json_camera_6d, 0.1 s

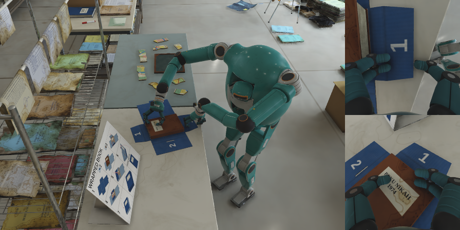R -123 59 1849, -26 96 -14, -91 -19 37, 46, tips 0 -32 130, 12 31 131, -12 31 131. L 127 60 1908, -22 52 82, 96 -5 29, 45, tips 0 31 129, 12 -31 130, -12 -31 131. Base. Camera 1277, -1 -77 -64
{"right": {"position": [-0.123, 0.059, 1.849], "rotation": [-0.331, -0.221, -0.917, -0.907, -0.193, 0.374], "gripper": 0.046, "thumb": [0.000, -0.032, 0.130], "index": [0.012, 0.031, 0.131], "middle": [-0.012, 0.031, 0.131]}, "left": {"position": [0.127, 0.060, 1.908], "rotation": [-0.195, -0.853, 0.484, 0.955, -0.053, 0.291], "gripper": 0.045, "thumb": [0.000, 0.031, 0.129], "index": [0.012, -0.031, 0.130], "middle": [-0.012, -0.031, 0.131]}, "base": [0.000, 0.000, 0.000]}

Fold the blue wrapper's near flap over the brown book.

{"right": {"position": [-0.123, 0.062, 1.853], "rotation": [-0.339, -0.218, -0.915, -0.906, -0.188, 0.380], "gripper": 0.047, "thumb": [0.000, -0.032, 0.130], "index": [0.012, 0.032, 0.131], "middle": [-0.012, 0.034, 0.132]}, "left": {"position": [0.118, 0.060, 1.905], "rotation": [-0.195, -0.852, 0.486, 0.955, -0.052, 0.293], "gripper": 0.046, "thumb": [0.000, 0.032, 0.130], "index": [0.012, -0.031, 0.131], "middle": [-0.012, -0.031, 0.131]}, "base": [0.000, 0.000, 0.000]}
